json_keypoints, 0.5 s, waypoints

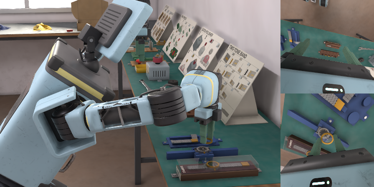R 558 -176 73, 0 1 -100, 71 71 0, 40. L 371 221 287, 0 0 -100, 0 100 0, 110. Base. Camera 145 -1510 693, 12 94 -31, 99 -13 0
{"right": {"points": [557.5, -176.9, 192.9, 536.4, -197.3, 72.8, 578.6, -155.2, 73.1]}, "left": {"points": [370.7, 221.6, 407.2, 370.7, 286.5, 287.2, 370.7, 156.5, 287.3]}, "base": [0.0, 0.0, 0.000]}

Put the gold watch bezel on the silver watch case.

{"right": {"points": [550.5, -183.9, 188.9, 532.1, -201.1, 68.9, 567.7, -165.8, 68.9]}, "left": {"points": [371.0, 221.9, 407.0, 370.9, 286.8, 287.0, 371.0, 156.8, 287.0]}}
